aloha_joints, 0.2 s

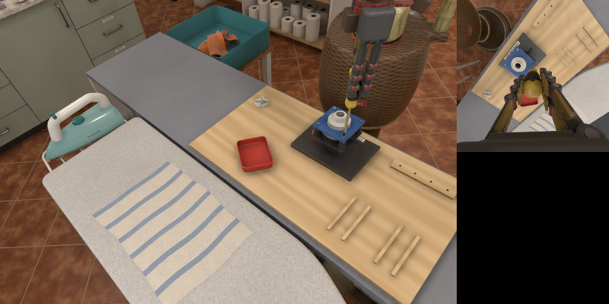R joints 0 4 22 89 0 65 66, 576 -1 290, 0 0 -100, 92 40 0, 31. Torso joints 247. Camera 1192 33 747, -56 -35 -75, -41 90 -12
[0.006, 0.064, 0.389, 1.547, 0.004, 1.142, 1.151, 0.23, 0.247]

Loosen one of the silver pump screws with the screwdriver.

[0.006, 0.063, 0.392, 1.552, 0.000, 1.138, 0.619, 0.16, 0.247]
